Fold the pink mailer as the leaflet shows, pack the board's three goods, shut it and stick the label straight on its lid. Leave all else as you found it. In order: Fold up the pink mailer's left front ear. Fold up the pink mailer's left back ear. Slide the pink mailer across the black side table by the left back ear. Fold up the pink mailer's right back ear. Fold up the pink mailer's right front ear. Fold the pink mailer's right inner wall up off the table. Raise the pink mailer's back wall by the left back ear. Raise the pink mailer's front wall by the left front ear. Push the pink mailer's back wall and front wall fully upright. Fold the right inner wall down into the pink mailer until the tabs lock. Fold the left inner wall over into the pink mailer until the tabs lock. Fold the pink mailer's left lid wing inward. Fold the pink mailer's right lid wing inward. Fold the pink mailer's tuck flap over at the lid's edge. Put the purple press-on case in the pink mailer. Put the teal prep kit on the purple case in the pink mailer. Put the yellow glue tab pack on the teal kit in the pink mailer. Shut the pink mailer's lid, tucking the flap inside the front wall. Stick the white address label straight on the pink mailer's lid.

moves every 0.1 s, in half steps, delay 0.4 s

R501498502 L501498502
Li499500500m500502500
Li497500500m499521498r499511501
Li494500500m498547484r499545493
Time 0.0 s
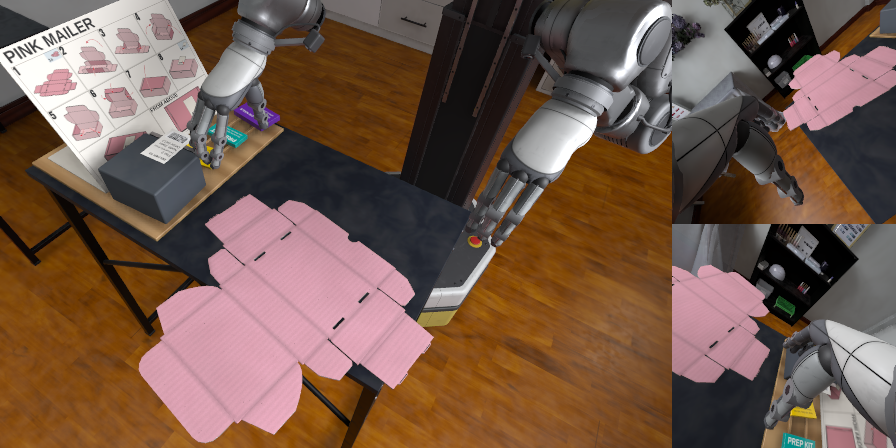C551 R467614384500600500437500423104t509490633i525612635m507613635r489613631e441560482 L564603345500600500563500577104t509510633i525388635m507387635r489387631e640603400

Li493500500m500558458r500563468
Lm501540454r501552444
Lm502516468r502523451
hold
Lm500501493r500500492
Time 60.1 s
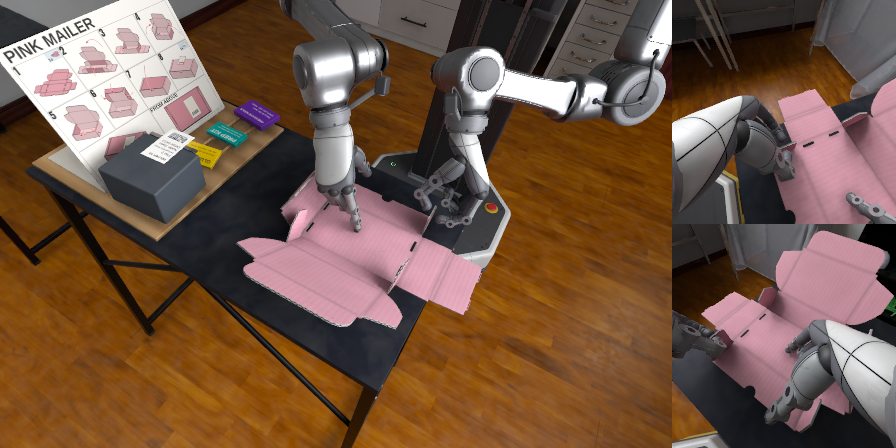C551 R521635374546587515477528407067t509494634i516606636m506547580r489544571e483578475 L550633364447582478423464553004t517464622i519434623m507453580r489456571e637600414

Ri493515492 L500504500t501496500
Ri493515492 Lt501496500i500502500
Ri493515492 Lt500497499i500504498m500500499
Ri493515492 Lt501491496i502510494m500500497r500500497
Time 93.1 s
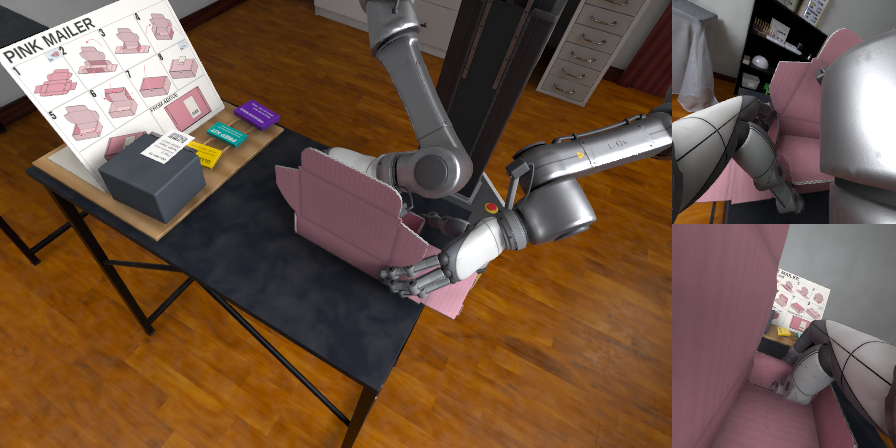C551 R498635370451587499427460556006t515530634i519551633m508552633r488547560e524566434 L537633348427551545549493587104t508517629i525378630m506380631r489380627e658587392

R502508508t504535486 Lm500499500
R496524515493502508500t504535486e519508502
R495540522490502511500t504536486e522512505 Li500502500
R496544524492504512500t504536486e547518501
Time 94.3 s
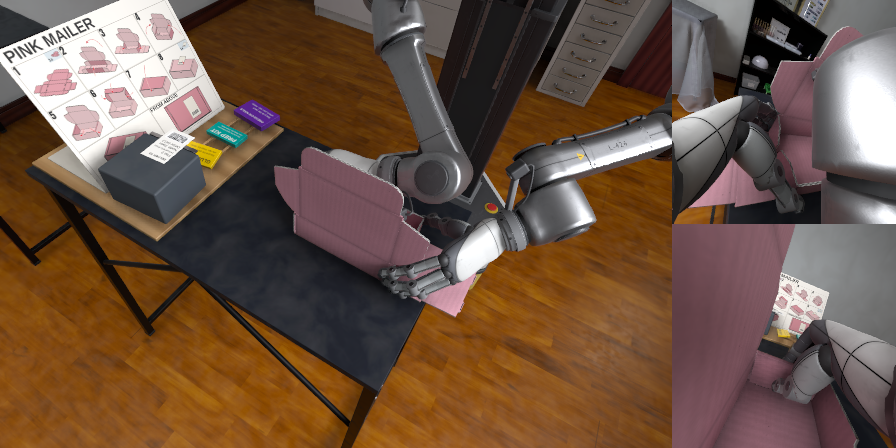C551 R497634369453588501427460555005t515531634i519552634m508553634r488547560e524564432 L536634347427552545549493587104t508517629i524382631m506380631r489380627e659587392

R500502504490496502500t500504499i501499499m500498499 Li500501500
R500502504486494498500t500499500i499500500m500500499e463498510 Li500501500
R502500504487494491500i498500500
R501498502491494484500t500500499i499500500m500500499r500500501
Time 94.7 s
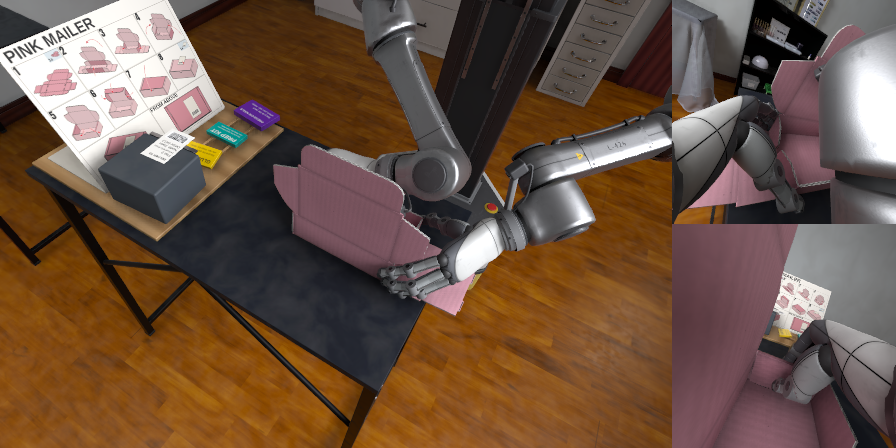C551 R497634369450587499428459556006t515531634i520553634m508553634r488547560e523565433 L536633347427551545549494587104t508517629i525380631m506380631r489380627e659587392

R503494501492492477500t500499500i499501500m500500499
R501488502491490471500t500498500i500508501m500505500r500499502
R497484503488492470500t499496500i500511501m501512501r500497506
R495484504488494475500t499495500i502514501m501513501r501497507
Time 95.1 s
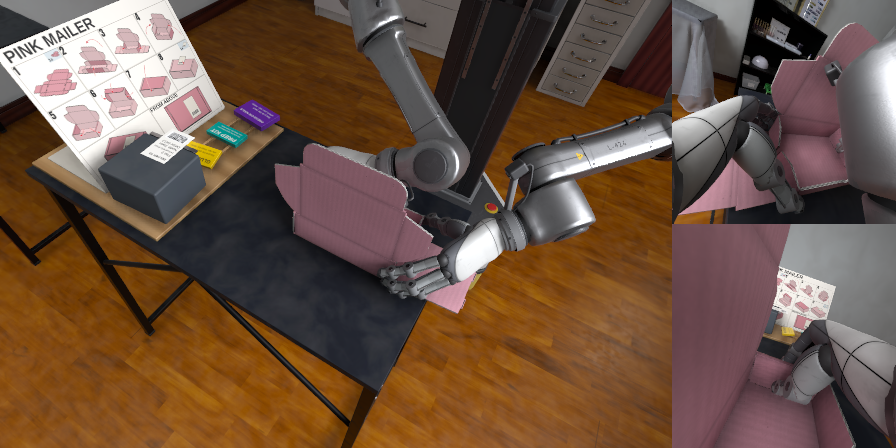C551 R497634369454588491424466556009t515529634i520554635m508555634r489547559e513564435 L536634347427552545549494587104t508518629i525381631m506380631r489380627e659587392

R497492503493496485500t499495500i504512501m500513501r501498507 Lt500499501
Rt500499500i503511500r500499505
Rt500501500i502507500m499504500
Rt500503500i502504500m499502500r500500502
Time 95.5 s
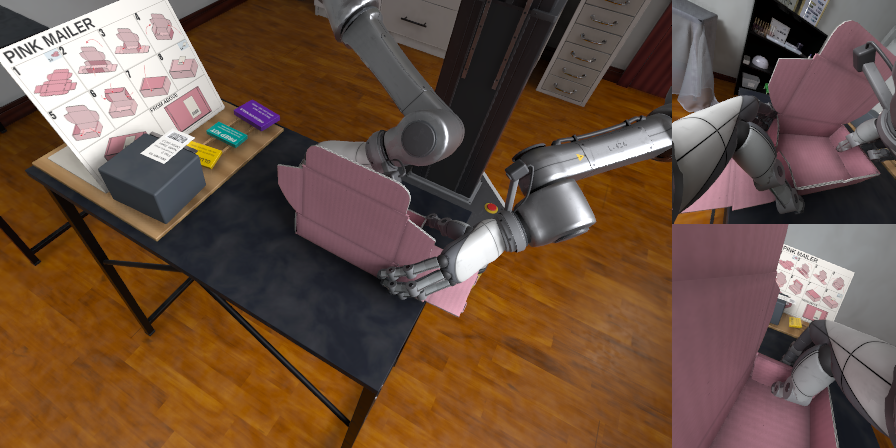C551 R498632368472594483416485553020t515526634i520561635m508564635r489545564e500563441 L536634347427551545549494587104t508518629i525381631m506380631r489380627e659587392

R499498503m499501500 Li500500499
R497494503497498493500t501504500i501499500m499497500 Lt500500499i500498498m500499499r500498499
R493484503491490471500t501505500i501496500m500495500e446486527 Lt500504497i500493496m500495497r500495497
R488468503486486456500t501505500m500495500e418478546 Lt499509496i500491494m500492494r500492494
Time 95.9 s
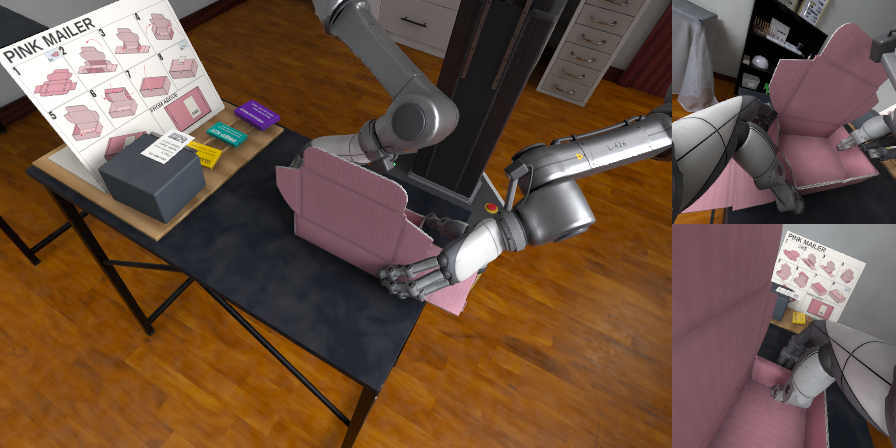C551 R498632368477595481415490552034t514524634i524574635m508574635r489543570e499563442 L536634347427551545549493587104t508518629i525381631m506380631r489380627e659587392

R488450503482486456500t501504500i500496500 L499496503t499510496i500492494m500492493r500492494
R494446505481484467500i500499500 L506492499t499507498m500495496
R500460509483474488500t500499500 L528478485
R504480514486462504500t500499500 L549466473i500499500m500499500
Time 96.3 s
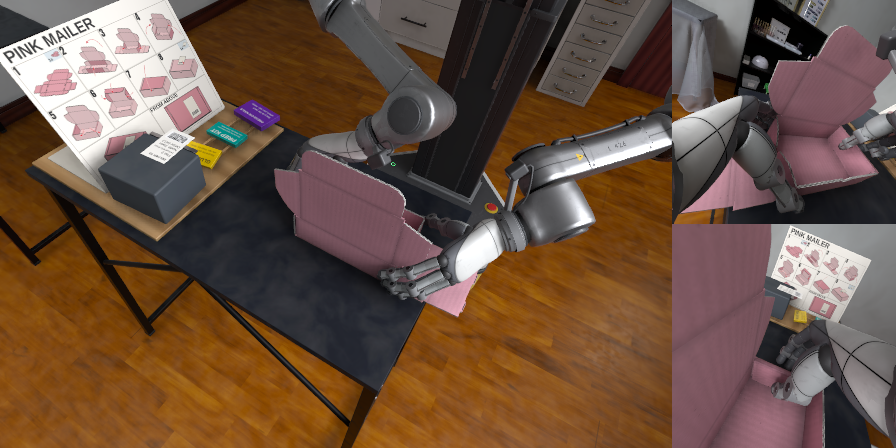C551 R498630368489597476413502548026t515529634i526572635m507571635r489543571e489560447 L536634347427551545549494587104t508520628i525376628m506377629r489376625e659586392

R509490516484448514500t500506499i499497500m500497499r500500499e457486540 L558458464
R510490517480438518500t500502500i500499500m500499500r500500501e449478547 L553464467502500499500
R509488520479434521500t500504499i500498499m500498499r500500499 L537484470511496495500
R507488521479434521500t500498500i500501500m500501500r500500501 L525508469524488491500
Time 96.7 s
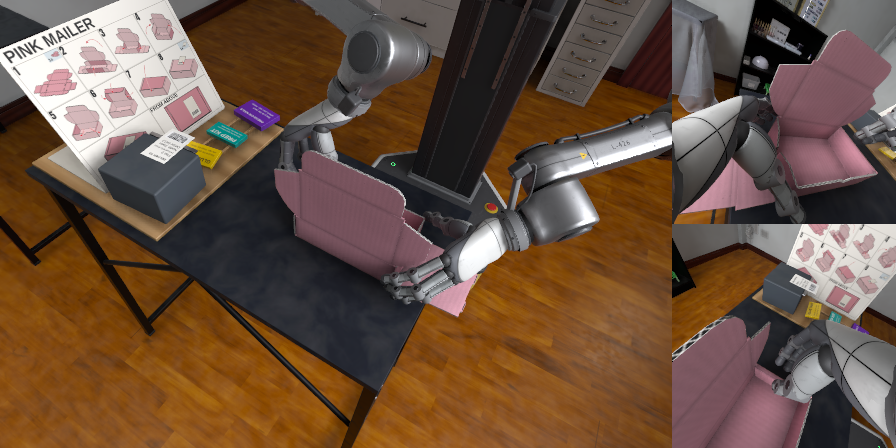C551 R498621368510593465408522533022t515531634i526570635m507569635r489543571e478558457 L540631345427552545549494587104t507528625i525370623m506370624r489370620e664584390

R507488521480434518500t500498501 L525528458539480484500
R507490521479434516500i500501501m500502501e455474560 L533534447550474479500
R507496516478432514500e459472559 L539534447556470479500
R503502512478432510500e465476558 L541532450556466479500
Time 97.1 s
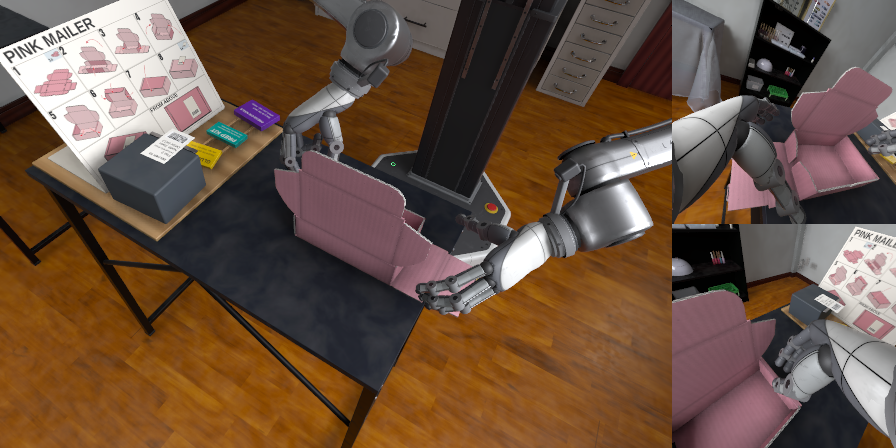C551 R500619371514590459401510489017t516535633i526568635m507567635r489543571e468554467 L549626338427551546547488587104t507528625i525370623m506370624r489369620e669578386

R498512505482432504500e473484556 L544528456556466479500
R495520502484434499500e484498551 L542524461557466480500
R494520501486442498500e495512542 L542522467557466480500
R493516503490456498500 L538518474552468483500
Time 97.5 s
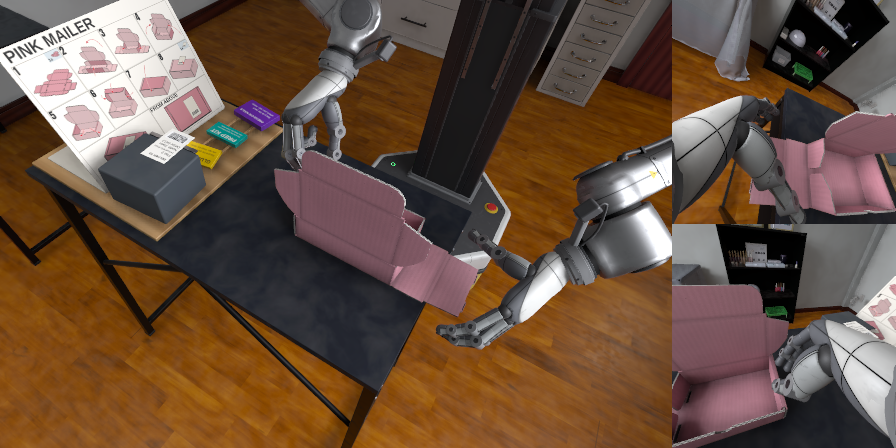C551 R502618374524586455417494445021t516532635i525569636m507569635r489543572e459549479 L556633328424543549527451583104t507528625i525370623m506370624r489369620e666575381

R496508502495476498500 L532510483540474486500
L520504491526484490500
L512500497513492494500
hold
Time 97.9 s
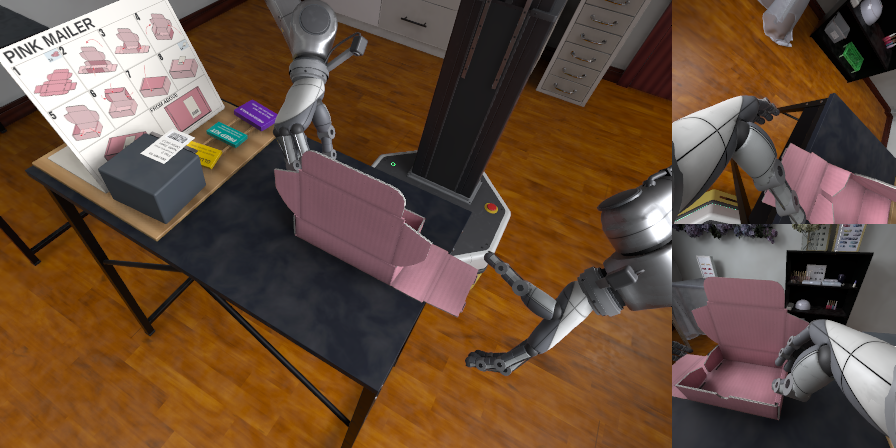C551 R502621375542582461447487416021t516532635i526569636m507569635r489543572e457549488 L564638320418534546500419559104t507528625i525370623m506370624r489369620e662571377

hold
L499498503
hold
hold
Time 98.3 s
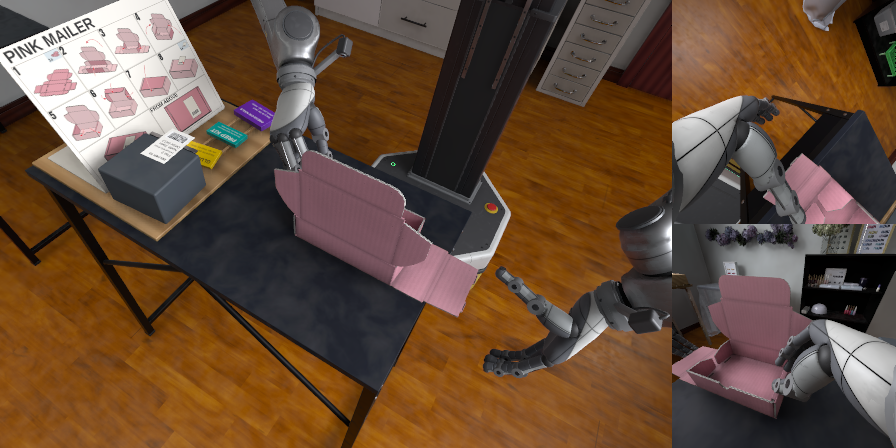C551 R502622375545581463453486413021t516532635i526569636m507569635r489543572e457550489 L568639317415531542489411544104t507528625i525370623m506370624r489369620e661570375

L503498501
R502498499
hold
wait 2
Li500501500
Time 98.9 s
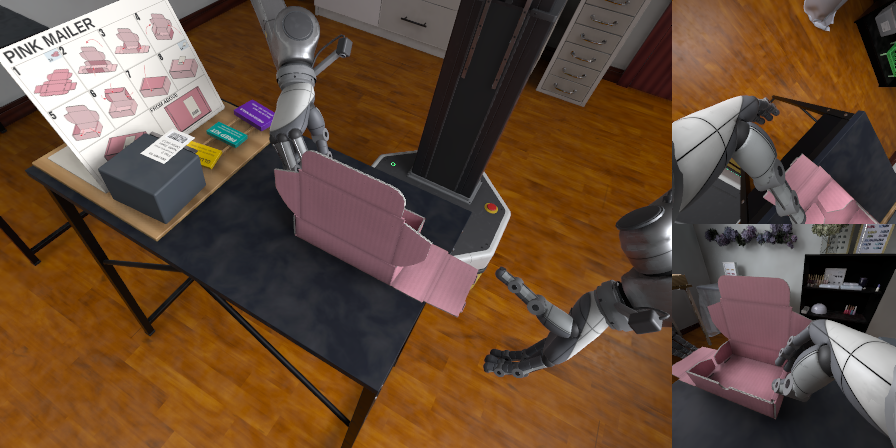C551 R502622375545581462453486413021t516532635i526569636m507569635r489543572e457550488 L568639317415531542489411544104t507528625i525370623m506370624r489369620e661570375

Lt500498501i500503503m500501501r500504501
Lt501492504i500510507m500506504r498528506
Lt502486507i501514510m500512509r498572488
Lt502485506i501515508m500514509r500578459
Lt501489504i500509504m500511506r503550452
Li500505502m500506503
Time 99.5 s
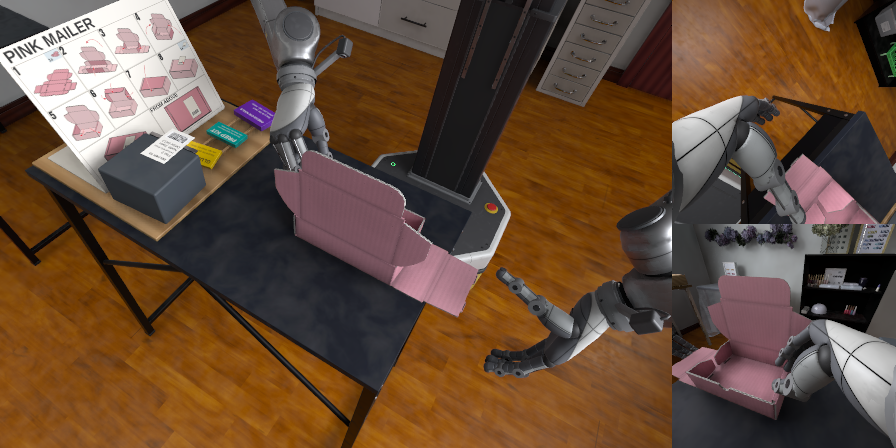C551 R502622374545581462453486413021t516532635i526569636m507569635r489543572e458550488 L568639317415531542489411544104t507526626i525374627m506372626r488379623e661570375

Lr501502490
Lr500501493
R503502503 L502500505t501495501i500501500m500503500r500500494
R507516501 L509510511t501491501i500505500m500506500r500500496
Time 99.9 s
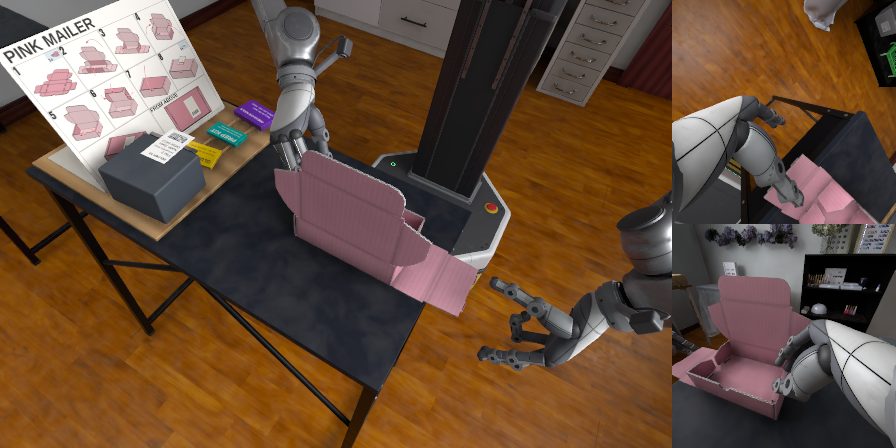C551 R502622374545581462453486413021t516532635i526569636m507569635r489543572e458550488 L568639317415531542489411544104t509511633i525391636m506386635r489456579e661570375

R509530500500498500500 L514526516500498500500t502489501i500508500m500509500
R506530499 L508546514t502489500i500509500m500510500
R500524504 L501558511t502490500i500510500m500511500
L496560506t502490500i500510500m500511500
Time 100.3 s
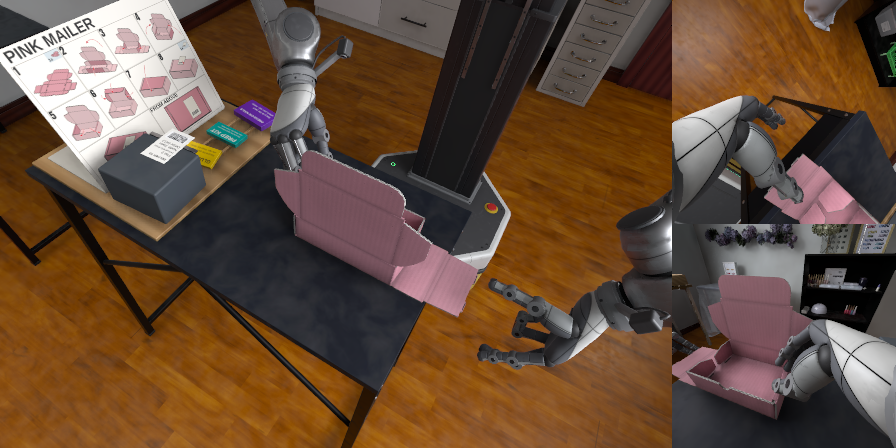C551 R502623374545581462453486413021t516532635i526569636m507569635r489543572e458552488 L569640318415531542489411545098t510505634i525391636m506390635r489457571e662571376

R497522503 L493552508t502490500i500510500m501511500
R499522503t500498500 L487536510t502489500i500510500m501511500
Rm499500503 L482520513t502490500i500511500m500511500
L477504517t501491500i500511500m500511500
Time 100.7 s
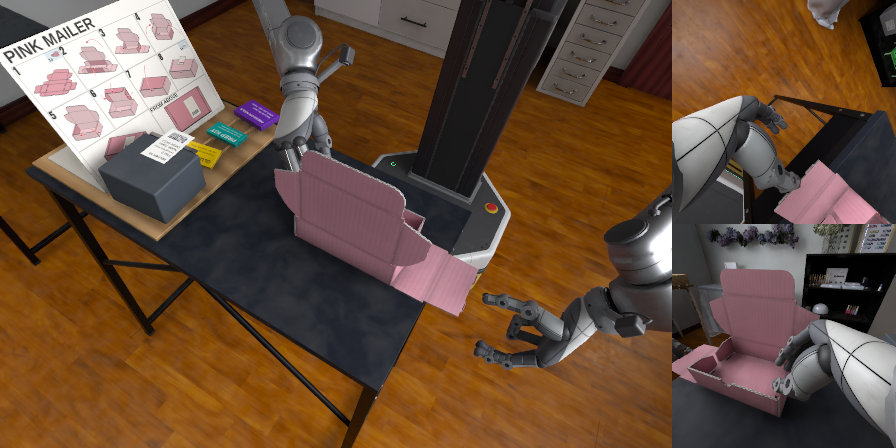C551 R503625374545581462453485413019t516534634i526569636m507569634r489543572e460555489 L570651320414531541490411544071t512491634i525404635m506404635r489457571e656574378

L474494521t500502500i500501500m500501500
Rt500499500m499501504 L477484517t500495499i500503499m500503499r500500499
Rm499502504 L483472512t500501500i500503500m500502500r500499500
L490450511498498496500t501497500i500505500m500505500r500500501e540486491
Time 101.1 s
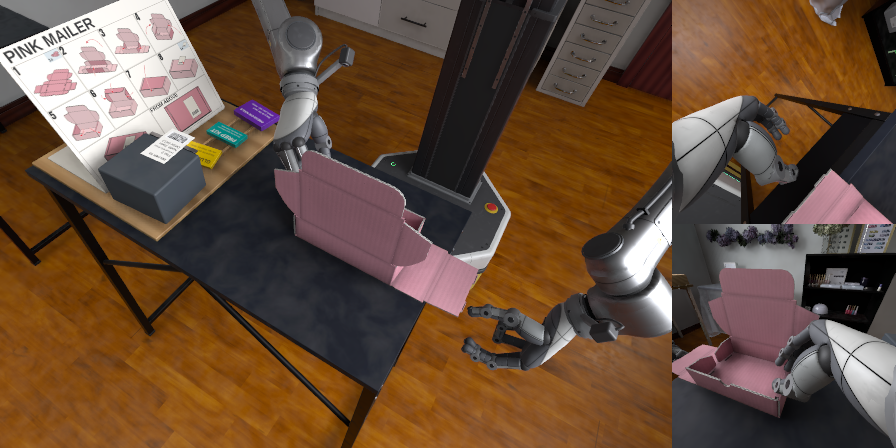C551 R503625374545581462453485413020t516533634i526569636m507568633r489543572e460555488 L566656323414531541489411544045t514479634i525418636m507418635r489457571e652577380

Rm499503504 L494430511496496491500t500501500i500501500m500500501r500500501
L492424512494494483500t500492499i500503499m500503499r500500499
Rm499504505 L487428515491492476500t501485497i499506499m500507498r500500497
L477430522488490470500t501482496i499508499m499509497r500500497
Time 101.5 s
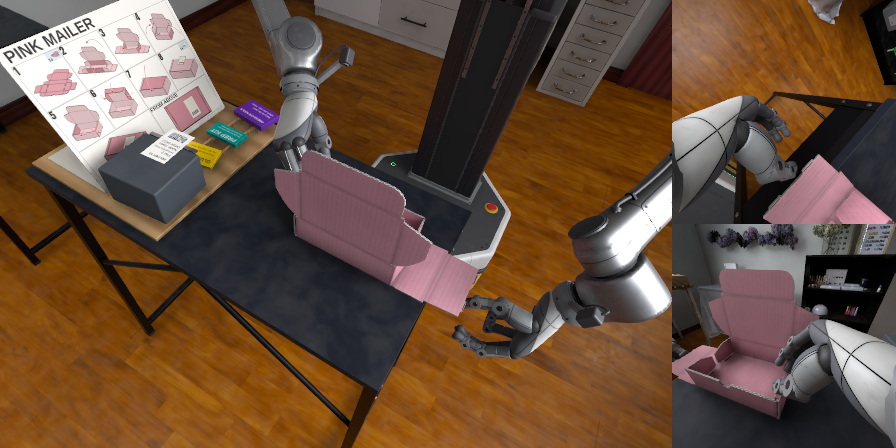C551 R503625373545581461453484413020t515532634i526569636m507567634r489543572e460555489 L563650325414532541488411545040t514478634i525421635m507421635r489456571e657576380

Rm499505505 L466428527485490467500t499506501i500499501m500499501r500501500
Rt500501501 L455430532485490467500t497515503i501496501r500500502
Rm499506505 L445438538485490467500t497519504
L436448543482490466500t498512502
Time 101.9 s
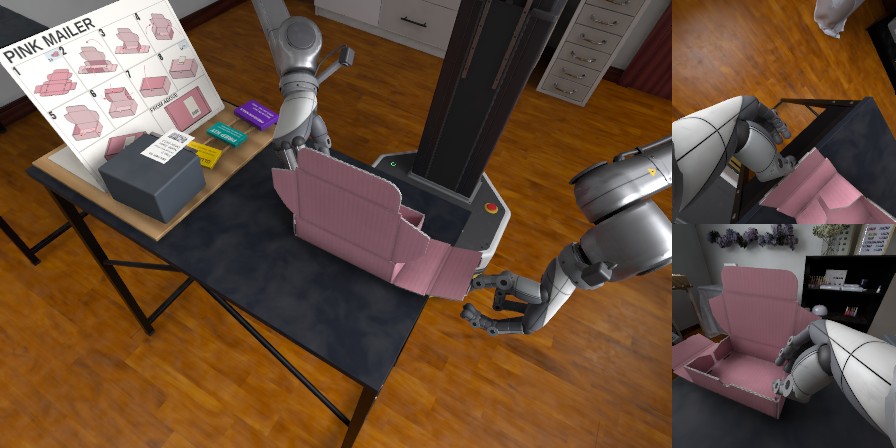C551 R503625374545581461453484413020t515532634i526569636m507567634r489543572e460555489 L561636328419548533471418549019t517463631i525427634m507428633r489456569e665571377

Rm499507505 L434460543482490466500t499508501
Rt500500499 L436474543483490468500e402494488
Rm499508504 L441488540483492473500e404494493
L451500533482492480500t500501500
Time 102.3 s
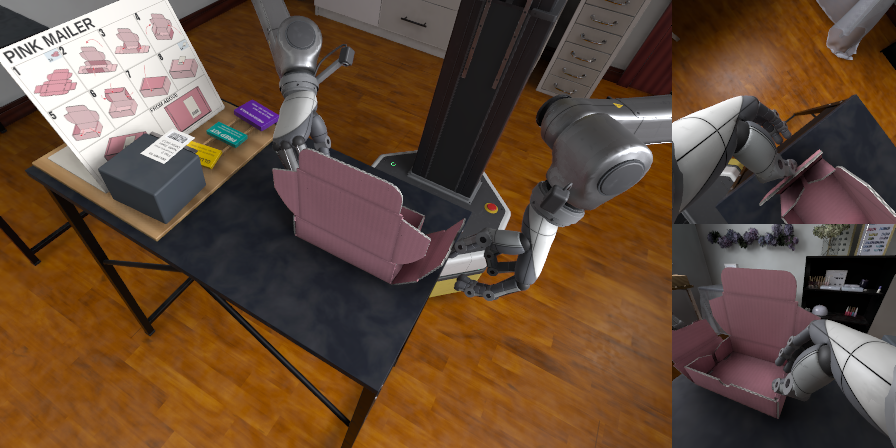C551 R503625374545581461453484413019t516533635i526569636m507567635r489543572e460555489 L552624335431569520449433555037t514477635i526424635m507424635r489456571e656569373

L462508526482494484500
Rt500499500m499508505 L470520520484494485500t500501500
Rm498508505 L474530516490494483500t500501500
Rm498509505 L481536511492494477500
